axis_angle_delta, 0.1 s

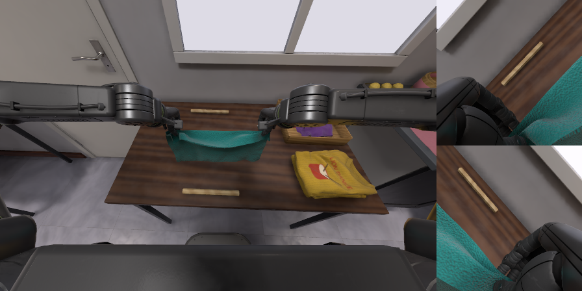R 445 -147 977, 0 0 -100, 99 14 0, 5, tips 13 32 104, 18 49 105, 4 49 105, -10 44 103, -23 44 92. L 447 139 977, -1 1 -100, -99 13 1, 4, tips 14 -30 104, 17 -48 106, 4 -46 105, -11 -41 103, -23 -40 92. Base. Head 0 54. Camera 127 0 1338, 59 0 -81, 0 -100 0

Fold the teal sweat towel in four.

right position: 0.0 0.0 0.0; gripper: 0.0; thumb: 0.1 1.9 -0.8; index: -0.1 -1.2 -0.4; middle: 0.0 -0.7 -0.3; ring: 0.0 -0.1 0.0
left position: 0.0 0.0 0.0; gripper: 0.0; thumb: 0.1 -2.0 -0.8; index: 0.0 1.4 -0.5; middle: 0.0 0.7 -0.3; ring: 0.1 0.1 -0.1; little: 0.0 0.0 0.0
base: 0.0 0.0 0.0
head: 0.2 0.0
